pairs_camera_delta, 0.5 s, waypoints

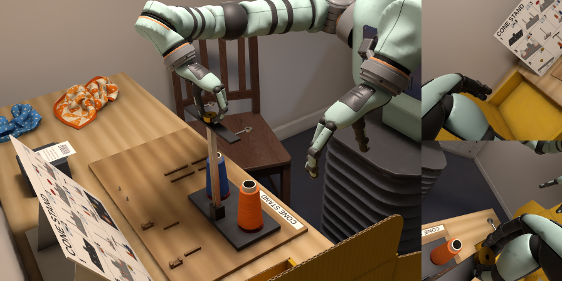R -1 -52 905, 7 84 53, 81 27 -53, 22, tips 13 21 104, 20 55 106, 5 56 105. L 186 24 656, 7 84 54, 88 -30 36, 81, tips 13 10 103, 18 -89 104, 3 -90 105. Base. Camera 747, -6 -84 -54

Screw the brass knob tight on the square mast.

R: position x=+0 y=+0 z=-1 rotation rx=+1.0 ry=+9.7 rz=+6.3 grip=-16 thumb thumb_x=+0 thumb_y=+12 thumb_z=-3 index index_x=-1 index_y=-6 index_z=-2 middle middle_x=+0 middle_y=-6 middle_z=-2 | L: position x=+0 y=+1 z=-1 rotation rx=+0.1 ry=+0.0 rz=+0.0 | base forward=+0 left=+0 turn_left=+0.0
